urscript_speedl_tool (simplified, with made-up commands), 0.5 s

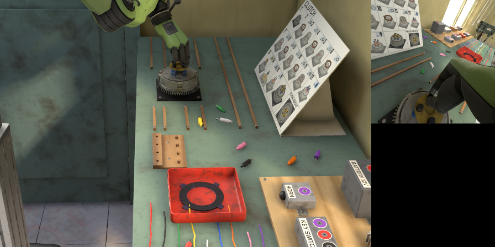R 15 708 1500, 21 97 7, 46 -3 -89, 0, tips 16 37 123, 16 56 125, 7 45 65, -10 43 57. Base. Camera 814, 2 53 85, 100 -3 0

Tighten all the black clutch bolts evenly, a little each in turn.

speedl(in_tool([-0.002, -0.001, -0.001, -0.05, 0.11, 0.29]), a=5)
rq_move(255)
set_thumb([0.000, 0.000, 0.000])
set_index([-0.001, 0.000, 0.000])
set_middle([0.000, 0.000, -0.002])
set_ring([0.000, 0.000, -0.002])
set_base([0.000, 0.000, 0.000])
